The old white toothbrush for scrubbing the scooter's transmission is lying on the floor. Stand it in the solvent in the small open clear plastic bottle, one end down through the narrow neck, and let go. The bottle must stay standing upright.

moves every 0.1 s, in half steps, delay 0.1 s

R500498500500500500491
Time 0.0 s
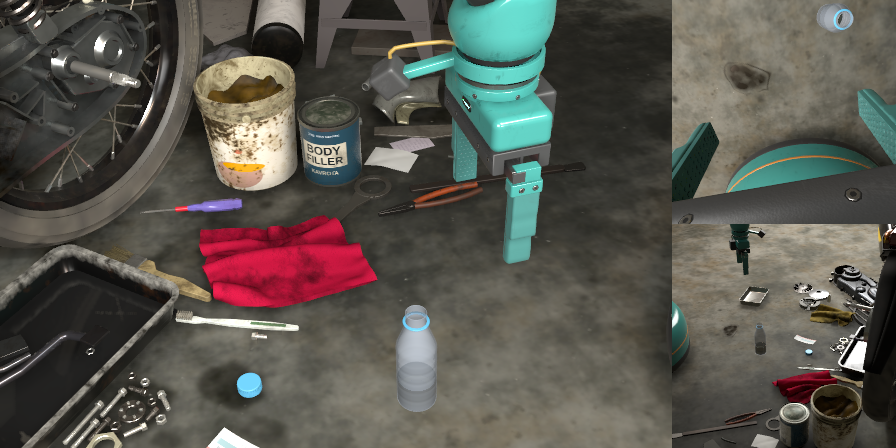C539 R523616394500600500476500597110e577550393

R491500511500502503500e496512507
R472502529501506508474e490524518
R451506553500512516500
R434512570498514520474
R427522580500516521500
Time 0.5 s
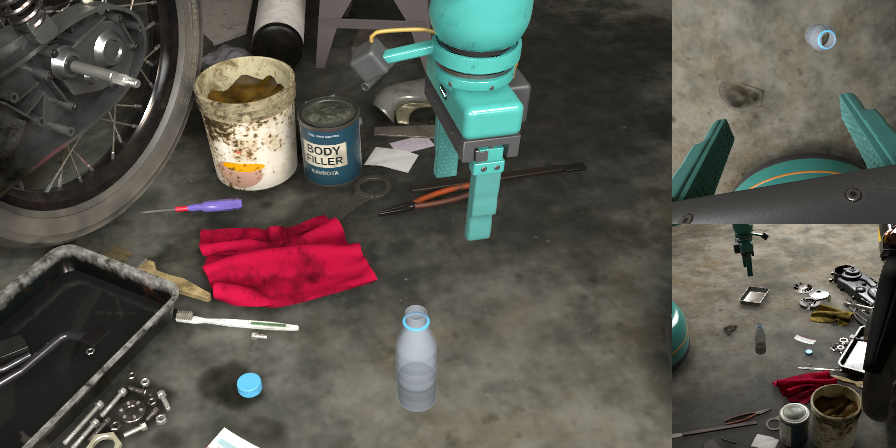C539 R513618403491600500483499599067e574555399

R425528583500516524485
R426536581500518524500
R429540581500518524485
R431546578499516523500
R434550575499514523491
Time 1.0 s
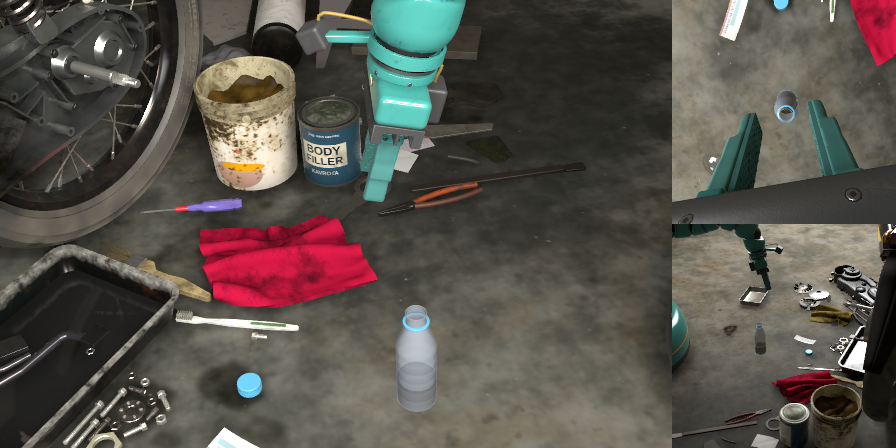C539 R494627424473596502499497600037e566564412

R434554572500514521500
R435556571500516521500
R438558571499516523500
R441562568499514523500
R449554559498512520500
